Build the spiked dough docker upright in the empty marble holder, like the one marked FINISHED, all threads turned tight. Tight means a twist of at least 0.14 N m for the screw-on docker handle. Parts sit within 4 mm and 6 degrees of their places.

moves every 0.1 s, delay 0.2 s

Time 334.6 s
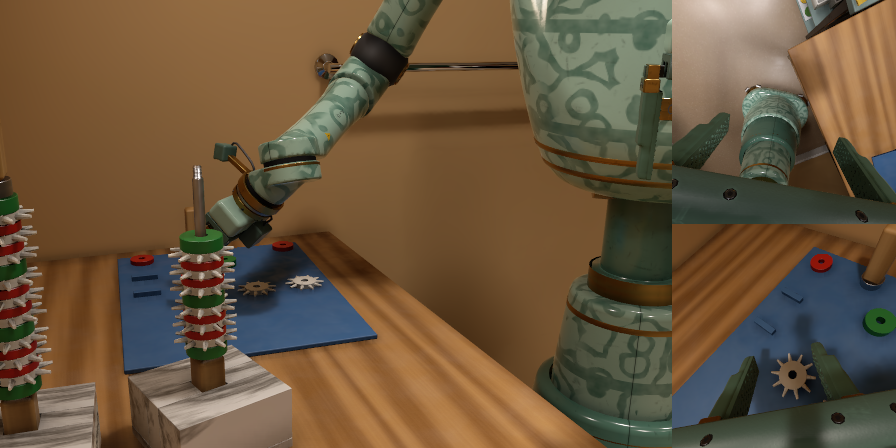C516 R449582486435571528539500592057e518512527 L582530389501600500405501530110e646453370

hold
R501504500500499500500
R502510500
R502516499500499500500
R502519499
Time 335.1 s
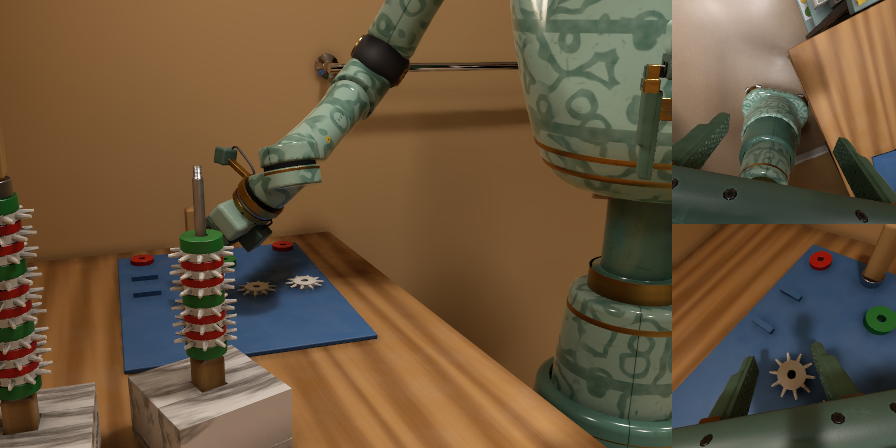C516 R449584486435571528539500592057e519512526 L582530389501600500405501530110e646453370

R502518499500499501500
R501515500
R501511501
R500507500
hold
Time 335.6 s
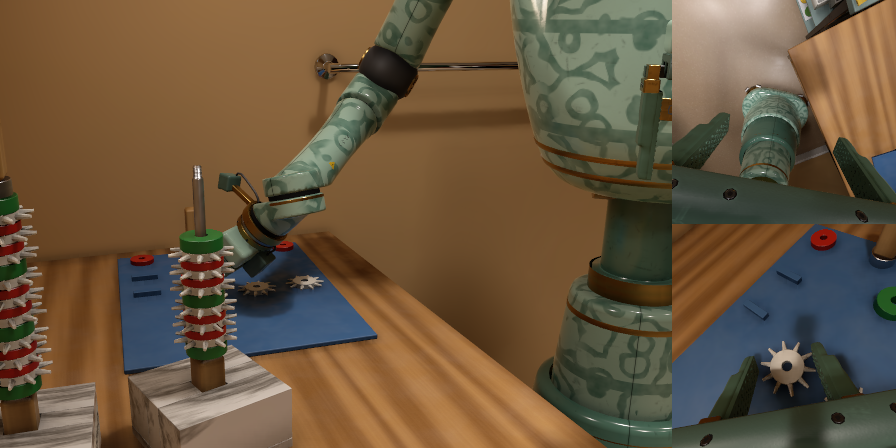C516 R449592486434570527538500592057e521516523 L582530389501600500405501530110e646453370

hold
R501500501500500500460
R501500501500500500460
R501500500500500499460
Re496498501
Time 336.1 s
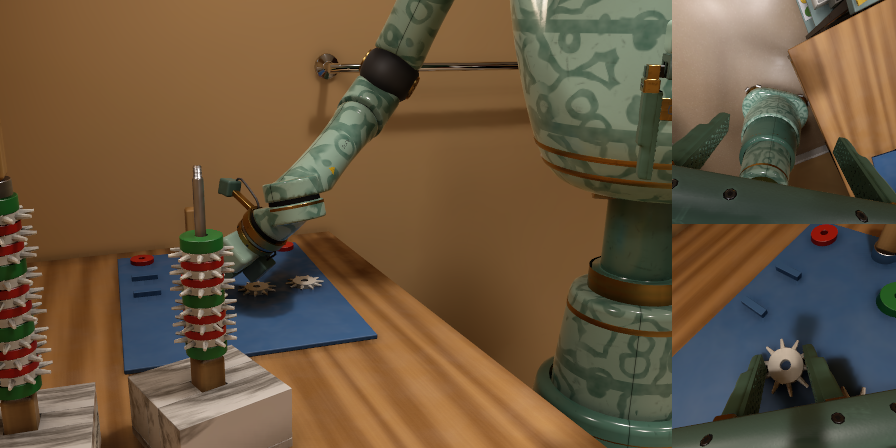C516 R449593486434570527538500592035e522517522 L582530389501600500405501530110e646453370

R500501500500500500500
hold
hold
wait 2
R500495499
R500487497500499499500
